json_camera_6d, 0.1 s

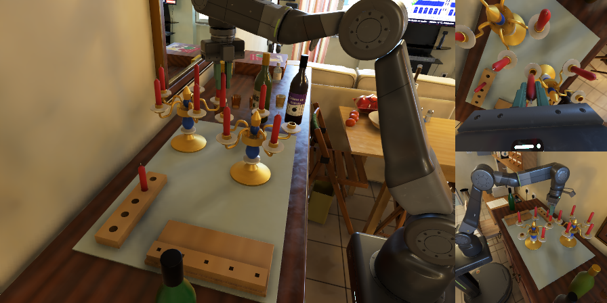R -14 -194 820, -1 85 53, 93 -18 31, 17. Base. Camera 563, 4 -84 -54
{"arm": {"position": [-0.014, -0.194, 0.820], "rotation": [-0.364, -0.502, 0.785, 0.931, -0.185, 0.314], "gripper": 0.017}, "base": [0.000, 0.000, 0.000]}

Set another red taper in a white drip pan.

{"arm": {"position": [-0.010, -0.187, 0.829], "rotation": [-0.364, -0.503, 0.784, 0.931, -0.187, 0.313], "gripper": 0.013}, "base": [0.000, 0.000, 0.000]}
